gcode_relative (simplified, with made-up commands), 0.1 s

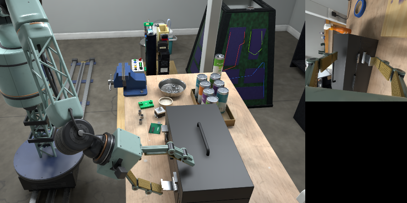R 747 -881 1021, 82 1 -58, -58 0 -82, 150. Base. Camera 635 -1416 1713, 7 80 -59, 100 -9 0

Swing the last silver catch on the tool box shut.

G91 G1 X-0.2 Y0.2 Z4.9 A-0.2 B-0.2 C-0.1 S125.2
